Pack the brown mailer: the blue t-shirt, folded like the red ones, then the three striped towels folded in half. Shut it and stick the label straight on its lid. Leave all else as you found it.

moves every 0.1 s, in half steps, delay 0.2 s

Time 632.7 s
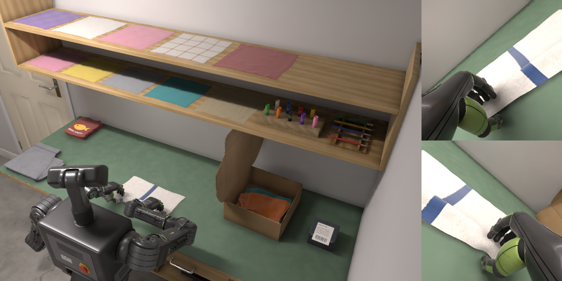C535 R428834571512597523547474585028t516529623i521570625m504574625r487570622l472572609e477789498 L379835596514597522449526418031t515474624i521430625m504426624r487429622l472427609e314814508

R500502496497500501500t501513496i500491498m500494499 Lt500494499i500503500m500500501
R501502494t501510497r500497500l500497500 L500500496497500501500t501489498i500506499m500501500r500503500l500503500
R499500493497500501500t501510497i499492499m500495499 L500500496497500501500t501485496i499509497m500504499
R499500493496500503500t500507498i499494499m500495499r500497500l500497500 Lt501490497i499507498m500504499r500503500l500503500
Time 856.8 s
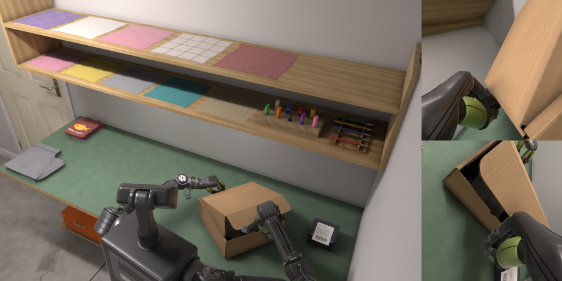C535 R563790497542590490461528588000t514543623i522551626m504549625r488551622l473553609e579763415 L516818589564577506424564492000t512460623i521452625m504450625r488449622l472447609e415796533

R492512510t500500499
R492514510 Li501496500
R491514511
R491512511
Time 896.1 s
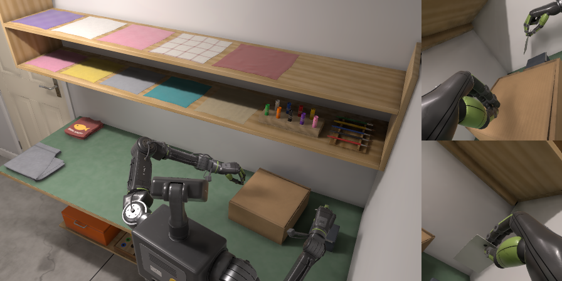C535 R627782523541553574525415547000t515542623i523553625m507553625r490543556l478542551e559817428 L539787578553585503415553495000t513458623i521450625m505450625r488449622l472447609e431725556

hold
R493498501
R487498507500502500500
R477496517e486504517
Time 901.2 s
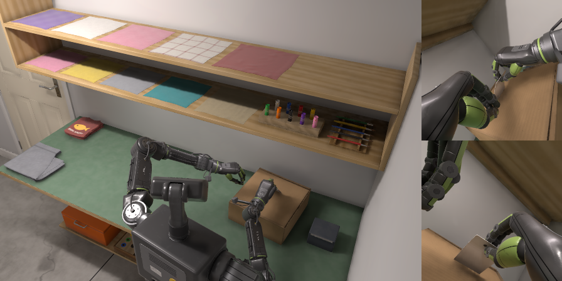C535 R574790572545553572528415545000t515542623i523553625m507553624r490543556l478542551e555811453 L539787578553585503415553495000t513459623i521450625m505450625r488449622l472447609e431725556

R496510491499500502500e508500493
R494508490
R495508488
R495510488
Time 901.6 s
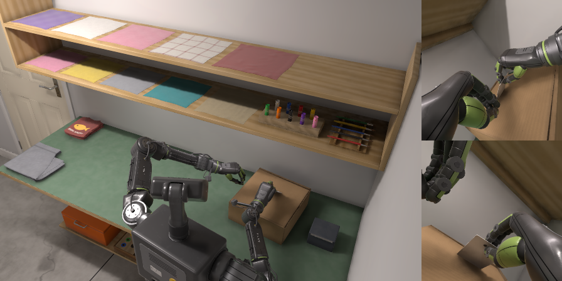C535 R573793571545554572528416546000t515542623i523553625m507553624r490543556l478542551e556811451 L539787578553585503415553495000t513459623i521450625m505450625r488449622l472447609e431725556

R494508490498500499500
R496508491497500501500
R496510491
R498512492
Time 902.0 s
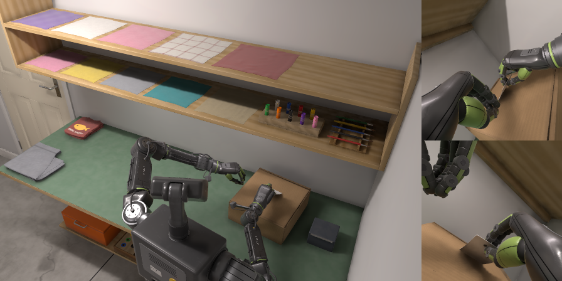C535 R572795569544555571528416547000t515542623i523553625m507553624r490543556l478542551e555812449 L539787578553585503415553495000t514459623i521450625m505450625r488449622l472447609e431725556

R498512492499500502500
R498510492
R498510492497500501500
R498510495
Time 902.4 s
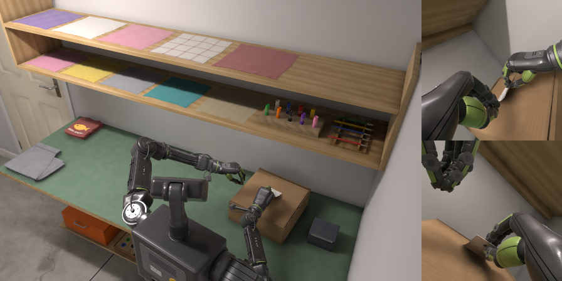C535 R571798568544556571529417547000t515542623i523553625m507553624r490543556l478542551e554813448 L539787578553585503415553495000t513459623i521450625m505450625r488449622l472447609e431725556

R498510495499500502500
R498510495499500502500
R498506495
R498504495
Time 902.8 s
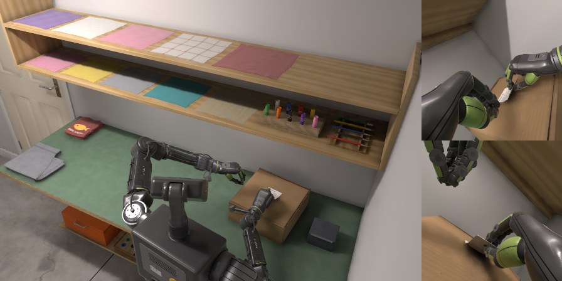C535 R571801567544557570530418548000t515542623i523553625m507553624r490543556l478542551e554814447 L539787578553585503415553495000t513459623i521450625m505450625r488449622l472447609e431725556

hold
Ri499494497m499494497
hold
hold
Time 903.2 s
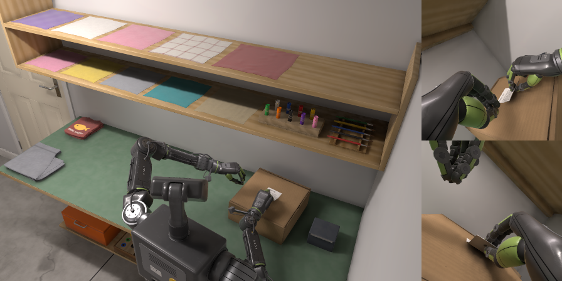C535 R570802567544557570530418549000t515542623i523553625m506553625r490543556l478542551e553814446 L539787578553585503415553495000t513459623i521450625m505450625r488449622l472447609e431725556

L506498501
L513498505501500503500
L525500509e534498501
L535500515500500504500e546502500
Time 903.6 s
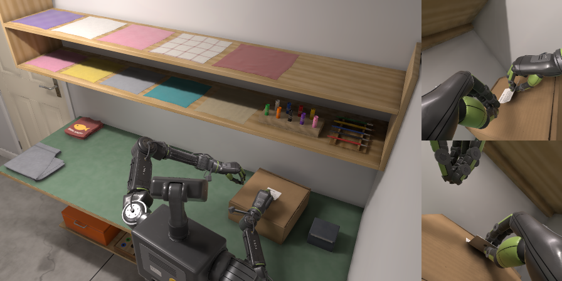C535 R570802567544557570530418549000t515542623i524553625m506553625r490543556l478542551e553814446 L540787579552585503415552495000t514459623i521450625m505450625r488449622l472447609e433724556

R501498498 L544504520499500506500e560504499
L548504520499500506500e568504497
L550506517501500507500e569508495
L550508514502502505500e566514493
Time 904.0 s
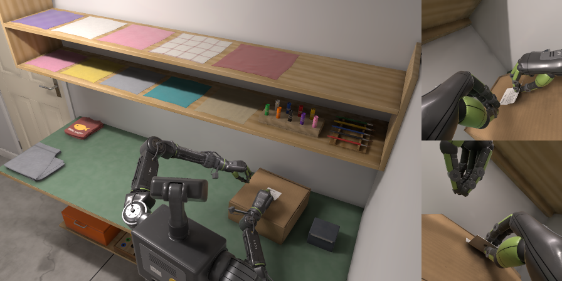C535 R570802567544557570530418549000t515542623i524553625m506553625r490543556l478542551e553814447 L549788583549587502413549495000t514459623i521450625m505450625r488449622l472447609e445724555

L549510511502502505500e564520492
L548510508501500507500e561520488
L545510505e557522488
L545510502502500505500e558524486
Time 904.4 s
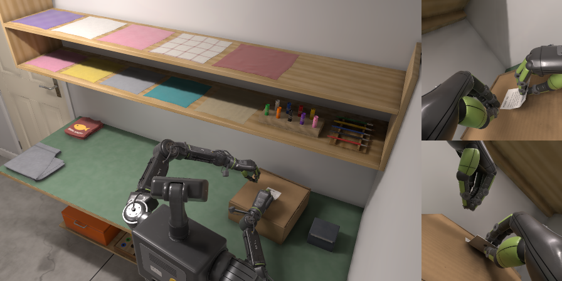C535 R571802567544557570530418549000t515542623i524553625m506553625r490543556l478542551e553814447 L559791587544590501410544497000t514459623i521450625m505450625r488449622l472447609e458727553

L545512497501500507500e559528485
L545514493501500507500e555532483
L548516488501502507500e560538478
L552518485e559546476
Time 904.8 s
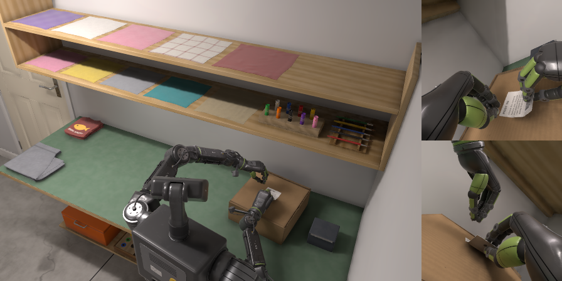C535 R571802567544557570530418549000t515542623i524553625m506553625r490543556l478542551e553814447 L569794587540592501408540497000t514459623i521450625m505450625r488449622l472447609e470733550

L548522483500500504500e556550474
L540526486501500507500e553554470
L524526490e538546477
Re501500503 L508528493501500503500e519542486
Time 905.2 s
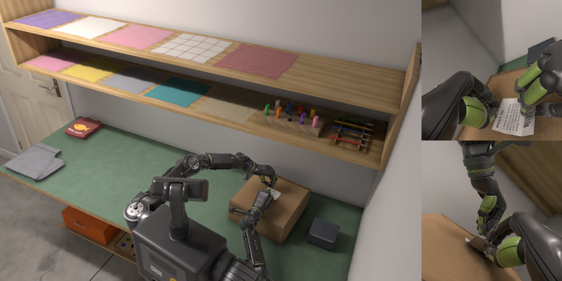C535 R571802567544557570530418549000t515542623i524553625m506553625r490543556l478542551e553814447 L579799585535594501406535498000t514459623i521450625m505450625r488449622l472447609e482742544

L499520497
L497512498
L497504498
hold
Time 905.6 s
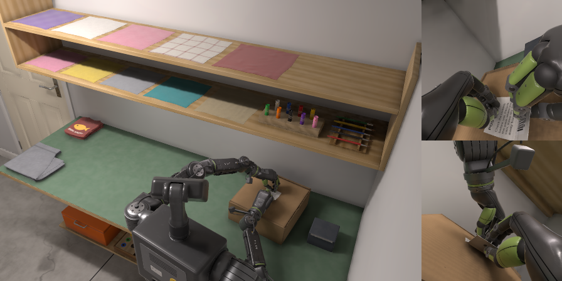C535 R571802567544557570530418549000t515542623i524553625m506553625r490543556l478542551e553814447 L581804585534594501406534498000t514459623i521450625m505450625r488449622l472447609e484748543

L497498496
hold
hold
hold
L497496496
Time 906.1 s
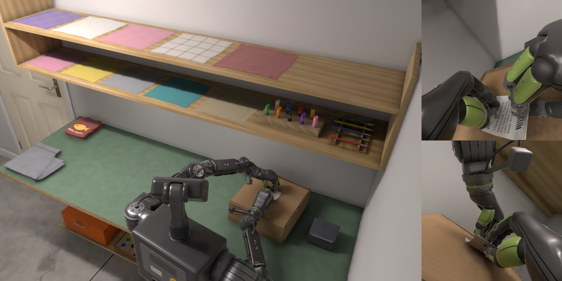C535 R571802567544557570530418549000t515542623i524553625m506553625r490543556l478542551e553814447 L581804585534594501406534498000t514459623i521450625m505450625r488449622l472447609e484748543

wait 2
L496496495
hold
Lt500498499
L499498497
hold
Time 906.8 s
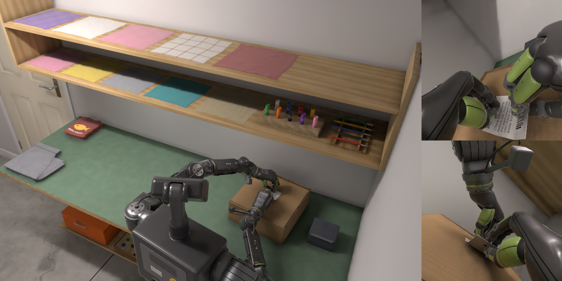C535 R571802567544557570530418549000t515542623i524553625m506553625r490543556l478542551e553814447 L580804585534594501406534498000t514459623i521450625m505450625r488449622l472447609e483747543

L499500497
L500502500
L500504500e510530494
L500506500
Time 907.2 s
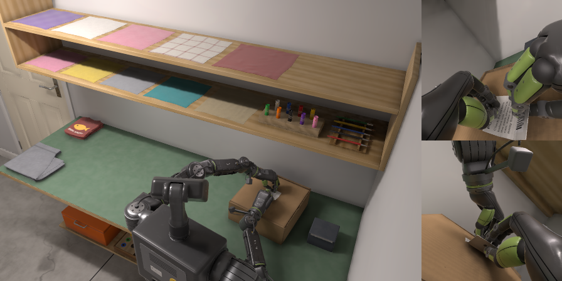C535 R571802567544557570530418549000t515542623i524553625m506553625r490543556l478542551e553814447 L581805585534594501406534498000t513459623i521450625m505450625r488449622l472447609e484749542

L497508501
L497510496t502487495i499508497m500504498
L497512496t502485494i499510496m500505497
L497514496t504474486i499516492m500509495
